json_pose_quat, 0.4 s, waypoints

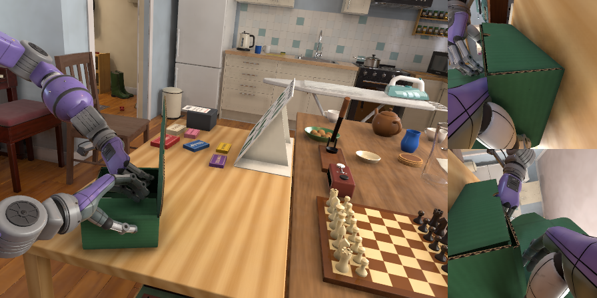R 514 -127 858, 82 12 -56, 21 85 49, 54, tips 15 12 124, 21 80 125, 4 81 125, -13 81 122. L 553 76 811, 79 -7 -61, 10 99 2, 4, tips 11 -35 124, 17 -53 123, 4 -54 124, -13 -54 122. Base. Camera 472 -700 1230, 33 87 -36, 94 -32 11
{"right": {"position": [0.514, -0.127, 0.858], "rotation": [0.433, 0.211, 0.858, 0.176], "gripper": 0.054, "thumb": [0.015, 0.012, 0.124], "index": [0.021, 0.080, 0.125], "middle": [0.004, 0.081, 0.125], "ring": [-0.013, 0.081, 0.122]}, "left": {"position": [0.553, 0.076, 0.811], "rotation": [0.442, 0.051, 0.896, -0.013], "gripper": 0.004, "thumb": [0.011, -0.035, 0.124], "index": [0.017, -0.053, 0.123], "middle": [0.004, -0.054, 0.124], "ring": [-0.013, -0.054, 0.122]}, "base": [0.000, 0.000, 0.000]}

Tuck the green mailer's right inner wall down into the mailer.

{"right": {"position": [0.519, -0.123, 0.847], "rotation": [0.431, 0.147, 0.887, 0.080], "gripper": 0.050, "thumb": [0.017, 0.016, 0.125], "index": [0.021, 0.081, 0.125]}, "left": {"position": [0.554, 0.076, 0.808], "rotation": [0.449, 0.052, 0.892, -0.017], "gripper": 0.000, "thumb": [0.016, -0.070, 0.107], "index": [0.020, -0.037, 0.115], "middle": [0.004, -0.045, 0.120], "ring": [-0.011, -0.047, 0.119]}}
